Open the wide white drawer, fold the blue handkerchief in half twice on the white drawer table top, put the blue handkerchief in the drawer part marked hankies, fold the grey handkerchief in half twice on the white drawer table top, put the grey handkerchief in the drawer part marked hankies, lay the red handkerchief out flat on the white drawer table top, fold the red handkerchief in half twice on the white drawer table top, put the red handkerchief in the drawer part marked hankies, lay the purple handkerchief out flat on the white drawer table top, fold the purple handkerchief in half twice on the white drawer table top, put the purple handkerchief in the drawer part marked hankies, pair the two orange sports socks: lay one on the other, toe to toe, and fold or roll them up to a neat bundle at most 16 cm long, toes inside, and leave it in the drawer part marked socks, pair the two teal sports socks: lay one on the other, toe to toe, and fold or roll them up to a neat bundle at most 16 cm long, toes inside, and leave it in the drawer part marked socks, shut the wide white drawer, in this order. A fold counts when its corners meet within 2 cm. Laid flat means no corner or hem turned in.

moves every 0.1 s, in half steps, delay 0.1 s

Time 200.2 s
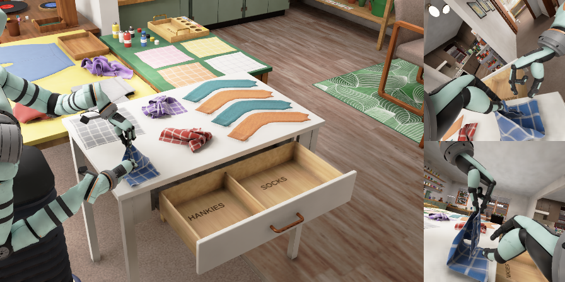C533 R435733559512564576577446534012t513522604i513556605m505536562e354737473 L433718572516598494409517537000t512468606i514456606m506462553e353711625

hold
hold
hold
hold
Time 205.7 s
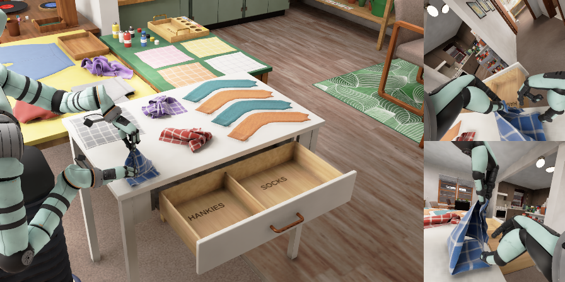C533 R435739559539564566591460485022t513515604i513563605m505536562e370735463 L438717565516599493409517537000t512468606i514456606m506462553e359706623

R517510515
R515508514500502500500
R513508511
R510506507
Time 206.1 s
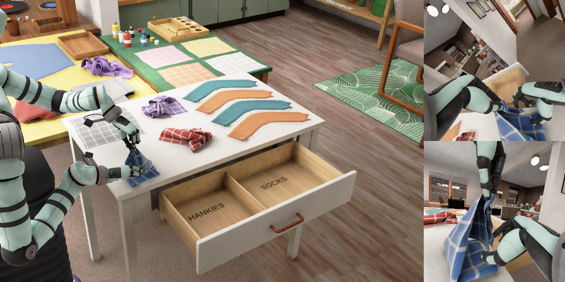C533 R439741562542565564590462480022t513515604i513563605m505536562e370737469 L438717565516599493409517537000t512468606i514456606m506462553e359706623

R504504504
hold
hold
Rt500501500i500499500
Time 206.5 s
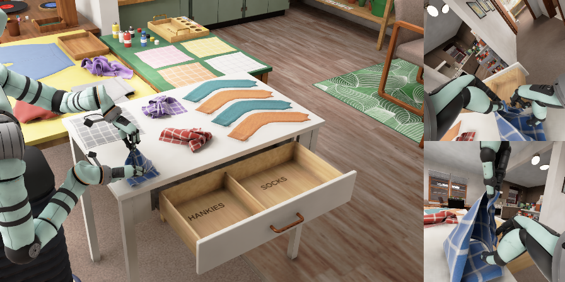C533 R441742564542565564590462480022t513515604i513563605m505536562e372737471 L438717565516599493409517537000t512468606i514456606m506462553e359706623

Rt500505500i500495500
hold
Rt500504500i500494500
Rt500504500i500494500
Ri500494500
Rt499503500i500494500
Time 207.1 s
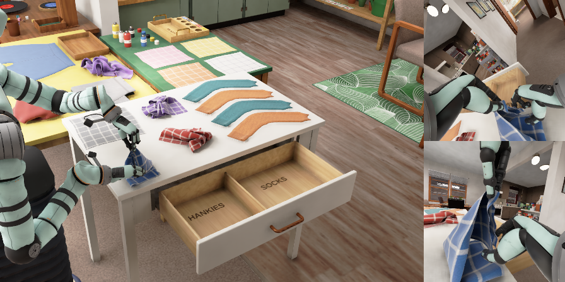C533 R441742564542565564590462480013t513520604i513557606m505536562e372737471 L438717565516599493409517537000t512468606i514456606m506462553e359706623

Rt499503500i500494500
Rt500504500i501494500
Rt500504500i501494500
Rt500504500i501494500
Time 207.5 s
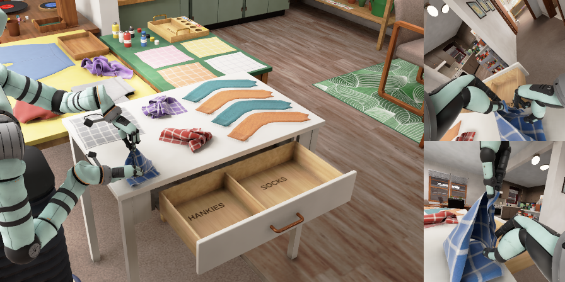C533 R441742564542565564590462480006t513524604i513550606m505536562e372737471 L438717565516599493409517537000t512468606i514456606m506462553e359706623

Rt500504500i501494499
Rt500504500i501493498
Rt500504500i501494498
Rt500504500i500497499
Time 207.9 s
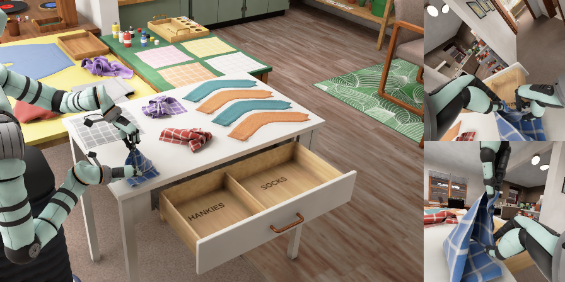C533 R441742564542565564590462480000t513529604i514542605m505536562e372737471 L438717565516599493409517537000t512468606i514456606m506462553e359706623

Rt500505500
Rt500506500
Rt500507499
Rt500508499
Rt501508498i501495499
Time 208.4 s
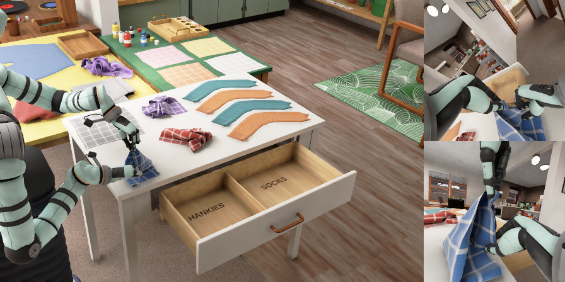C533 R441742564542565564590462480000t512531606i514544605m505536562e372737471 L438717565516599493409517537000t512468606i514456606m506462553e359706623

Rt502514495i502489496m500500498
Rt503520492i504481492m500500497
Rt502521492i503482492
Rt502522492i503482492m500500497
Rt503522492m500500497
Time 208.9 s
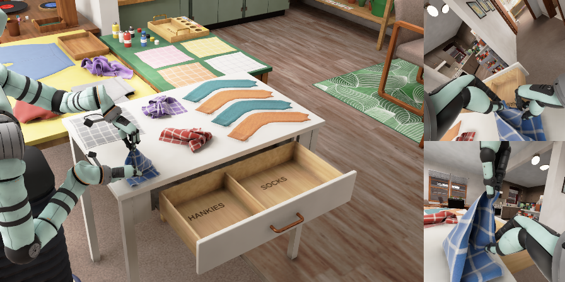C533 R441742564542565564590462480000t512531606i514542605m505536560e372737471 L438717565516599493409517537000t512468606i514456606m506462553e359706623

hold
Rm500500497
hold
Rm500500497
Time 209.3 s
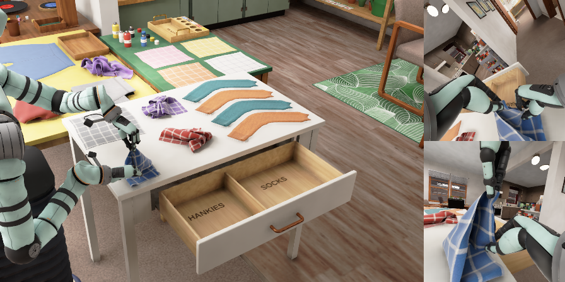C533 R441742564542565564590462480000t512532606i515542605m506536556e372737471 L438717565516599493409517537000t512468606i514456606m506462553e359706623

hold
Rm500501498
hold
Rm500501499
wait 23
R499498502499494497500 L494502499499500497500
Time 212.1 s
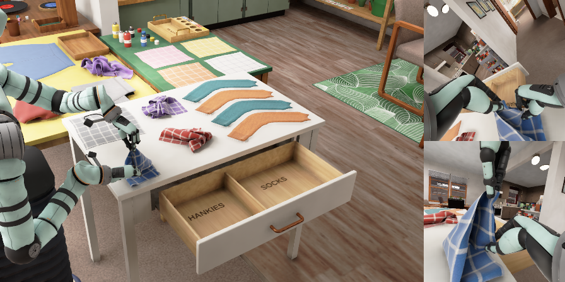C533 R441742564542565564590462480000t512532606i515542605m505537552e372737471 L438717565516599493409517537000t512468606i514456606m506462553e359706623

R503494504499486493500 L494502499500498496500
R505492507496478489500e568486480 L493502501500494496500
R509490509496472487500 L491504500499494493500
R511490510496470485500 L489506499499494493500
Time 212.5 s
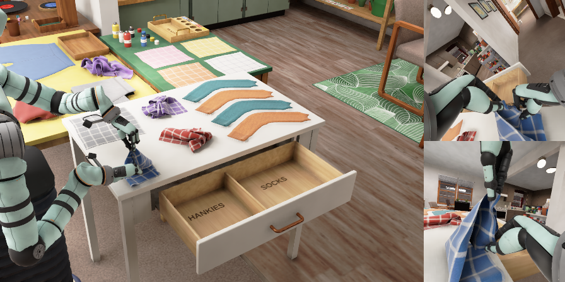C533 R442741565539564567590457489000t512532606i515542605m505537552e378735467 L437717566518598493408519535000t512468606i514456606m506462553e358708623

R509490509496470485500 L489506499499494493500
R507490508497470487500 L489506499499494493500
R508490511497470487500 L491506500499494493500
R508492511496470487500 L491508500499494493500
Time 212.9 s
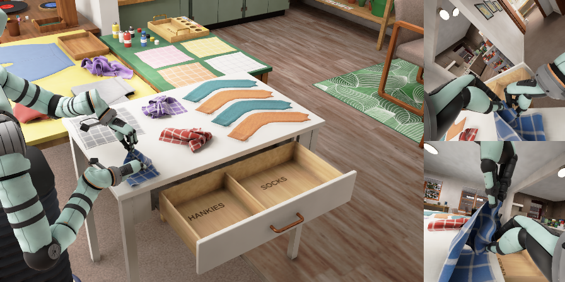C533 R444738567530562573585448510000t511532605i515542605m505537552e391730460 L436718566524597493408525530000t512468606i514456606m506462553e354711622

R508492511496470485500e574462495 L489508499499494493500
R506492510496470485500 L489508499497494492500
R506494510496470487500 L491508500497494492500
R505494512496470487500 L491510500499492493500
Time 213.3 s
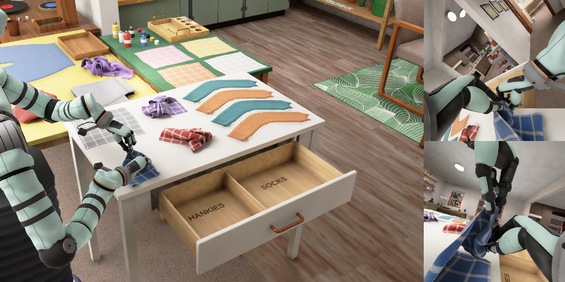C533 R446736570520561576574439530000t511532605i515542605m505537552e403722456 L435720566530595493408531526000t512468606i514456606m506462553e351715622

R505492512496470487500 L489510499499492493500
R505492512496470487500 L489512499499494493500
R504494513496470485500 L489512499499494493500
R504494513496470487500 L488512501499494493500
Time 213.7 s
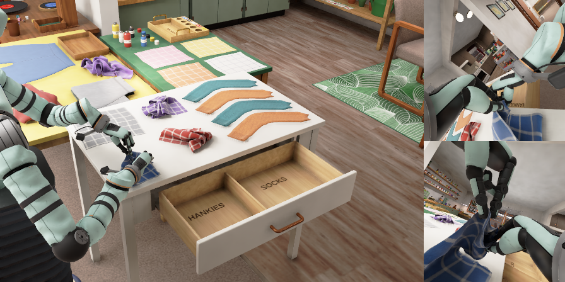C533 R448734573509563577558434547000t511533605i515542605m505537552e412715455 L434722566535593494409536520000t512468606i514456606m506462553e347719620

R503494513496470487500 L489512499499494493500
R503494513496470487500 L491514500499494493500
R504494511496470487500t504521492 L491516500499494493500
R504494511496470485500 L491516500499494493500
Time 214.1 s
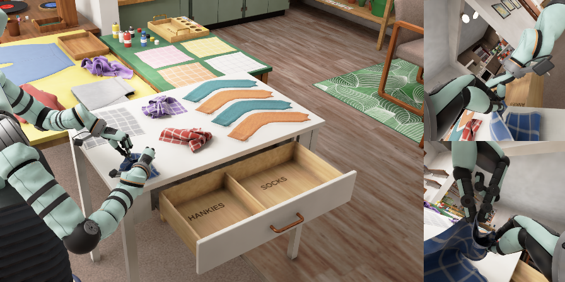C533 R449733576498565576539430560000t510533605i515542605m505537552e419710457 L433724566541591495410541515000t512468606i514456606m506462553e343723618

R504496511496470485500 L492516498499494493500
R504496506496470487500 L494516499499492493500
R503498504496472487500e524494546 L494518499497492492500
R504504502496472487500 L496520496498494490500
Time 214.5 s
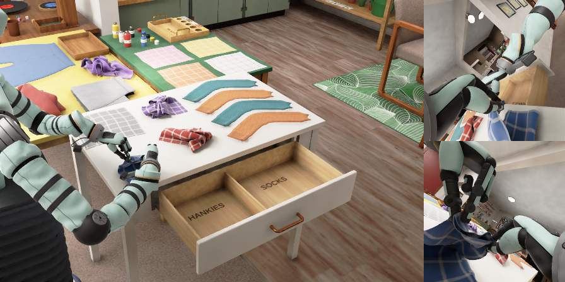C533 R450733578488568573516429569000t510533605i515542605m505537552e424707462 L432728566546589496412546510000t512468606i514456606m506462553e339726616

R504510500496470487500 L496522494500494491500
R505514498496470485500 L500524491499494493500
R504518497496470485500 L502524487499494493500
R503522495496470487500 L500524487499494493500
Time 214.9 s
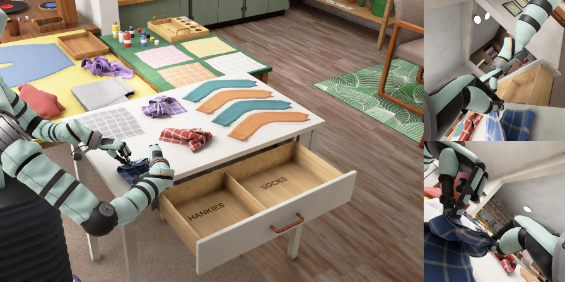C533 R452735577480571567492431572000t510533605i515542605m505537552e428705468 L433732565551586498414551506000t512468606i514456606m506462553e335729613

R504524493496472487500 L500526487499494493500
R502518492495478488500 L500522487498496495500
R498512495495486493500 L500514491500496496500
R497506496497492496500 L497508496499498497500
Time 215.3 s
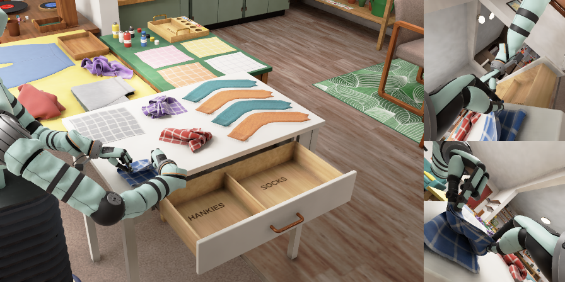C533 R453740576473575560471434570000t509533605i515542605m505537552e432703475 L434737562555583499417555501000t512468606i514456606m506462553e333731608

hold
hold
hold
hold
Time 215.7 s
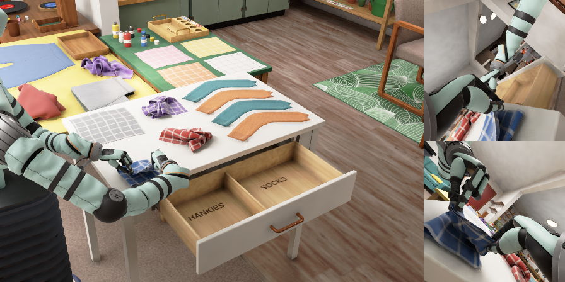C533 R453741575472576558468435569000t509533605i515542605m505537552e432702476 L434738562556583500417556500000t512468606i514456606m506462553e332732607

hold
R496498500
hold
R496498500
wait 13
R496506500 L496506498
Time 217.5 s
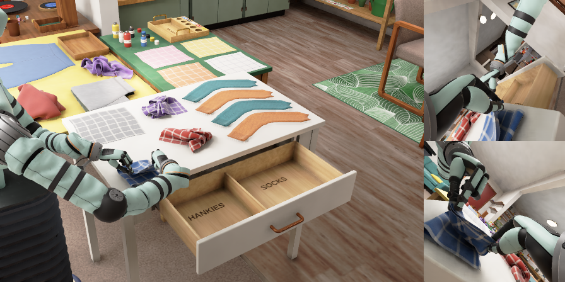C533 R453740576472576558468435569000t508534605i515541605m505537552e433702476 L434738562556583500417556500000t512468606i514456606m506462553e332732607

R497514501 L496514498e517490511
R497516501 L496516498
R496516500500502500500 L496516498
R496516500 L496516498
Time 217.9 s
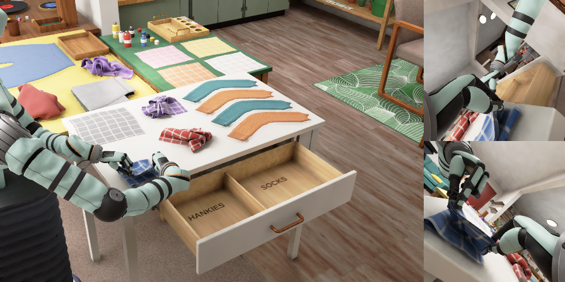C533 R454743576472576559468435569000t508534605i515541605m505537552e432703478 L434741562556583500417556500000t512468606i514456606m506462553e332731608

R498514499 L497514496
R496508500 L496510498
hold
R496500500
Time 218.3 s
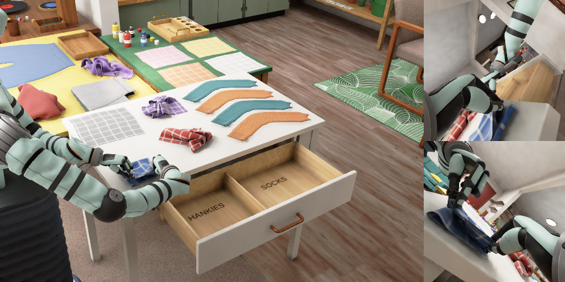C533 R454746576473576559468435569000t508534605i515541605m505537552e431704479 L435743561556583500417556500000t512467606i514456606m506462553e332732607

hold
hold
R494496499499500497500t506513495i501489495m500500502 L496498498502500501500t502486494i502513494m500501502
R496496498t505502498i499502499m500500505 Lt501497498i500501499m500502506
R496496498t505493500i498512501m500498507 L494498499500498500500t501506499i499492500m500501506
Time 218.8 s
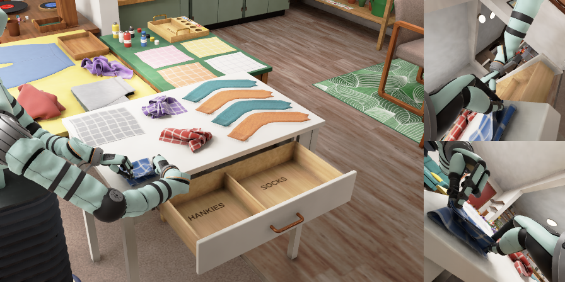C533 R454746576473577558468436569000t508533605i515542605m505537553e432704479 L435743561556583500417556501000t512467605i514456606m506463554e332732607

R497496496t505492500i498511500m500499507 L491498500t501507499i499491499m500501507
R497496492t504492500i499510500m500500505 L487498500500500500500t500508500i499491500m500500503
R500498487t501497500i500504500m500500502 L482498500t500504500i500496500m500500502
R504498479i500501500m500500501 L476498499t500501500m500500502
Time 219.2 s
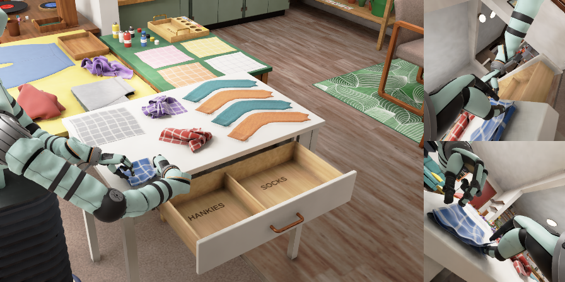C533 R455745574473577558468436569007t513525604i513553605m506536562e432703478 L433742561556583500417556500007t513475604i513447605m506464561e330732607

R505498476 L471500499
R505498476 L471500499
R505496476 L471498499
R505494476 L471492499
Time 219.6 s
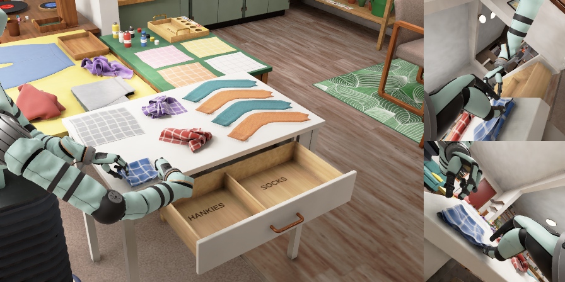C533 R457745570473577558468436569006t513526605i513553605m506536562e432703476 L428741561556583500417556500006t513474604i513447605m506464562e327733607

R504492475 L471486499
R505488476 L469482500e501496516
R504488478 L471480499
R500492487 L482486500
